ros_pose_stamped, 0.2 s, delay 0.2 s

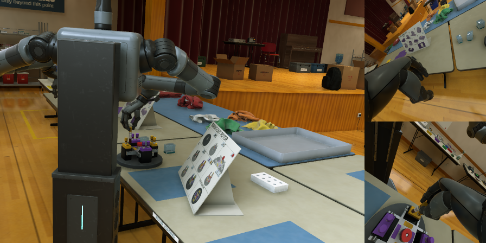R 409 -55 989, -1 -1 -100, -51 86 0, 7, tips 17 35 123, 25 59 124, 6 58 125, -14 43 56. L 591 363 1089, 0 0 -100, -89 46 0, 39, tips 17 -19 124, 26 -74 125, 6 -75 124, -13 -40 66. Base. Camera -1250 -332 1425, 97 2 -23, 3 -100 8
right_pose: {position: {x: 0.4095, y: -0.0553, z: 0.9893}, orientation: {x: 0.264, y: -0.965, z: 0.002, w: 0.003}}
right_gripper: {position: 0.0069}
right_thumb: {thumb_x: 0.0166, thumb_y: 0.0348, thumb_z: 0.1232}
right_index: {index_x: 0.0245, index_y: 0.0585, index_z: 0.1243}
right_middle: {middle_x: 0.0056, middle_y: 0.0579, middle_z: 0.1249}
right_ring: {ring_x: -0.0135, ring_y: 0.0426, ring_z: 0.0564}
left_pose: {position: {x: 0.5912, y: 0.3626, z: 1.0887}, orientation: {x: 0.518, y: -0.855, z: 0.000, w: 0.002}}
left_gripper: {position: 0.0389}
left_thumb: {thumb_x: 0.0167, thumb_y: -0.0192, thumb_z: 0.1235}
left_index: {index_x: 0.0260, index_y: -0.0745, index_z: 0.1248}
left_middle: {middle_x: 0.0056, middle_y: -0.0746, middle_z: 0.1244}
left_ring: {ring_x: -0.0131, ring_y: -0.0401, ring_z: 0.0662}
base: {forward: 0.0000, left: 0.0000, turn_left: 0.000}

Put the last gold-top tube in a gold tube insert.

right_pose: {position: {x: 0.4081, y: -0.0483, z: 0.9823}, orientation: {x: 0.273, y: -0.962, z: 0.003, w: 0.003}}
right_gripper: {position: 0.0000}
right_thumb: {thumb_x: 0.0176, thumb_y: 0.0456, thumb_z: 0.1199}
right_index: {index_x: 0.0245, index_y: 0.0530, index_z: 0.1224}
right_middle: {middle_x: 0.0056, middle_y: 0.0515, middle_z: 0.1223}
right_ring: {ring_x: -0.0133, ring_y: 0.0419, ring_z: 0.0569}
left_pose: {position: {x: 0.5904, y: 0.3618, z: 1.0894}, orientation: {x: 0.518, y: -0.855, z: 0.000, w: 0.002}}
left_gripper: {position: 0.0390}
left_thumb: {thumb_x: 0.0166, thumb_y: -0.0194, thumb_z: 0.1235}
left_index: {index_x: 0.0259, index_y: -0.0744, index_z: 0.1248}
left_middle: {middle_x: 0.0056, middle_y: -0.0752, middle_z: 0.1244}
left_ring: {ring_x: -0.0134, ring_y: -0.0409, ring_z: 0.0655}
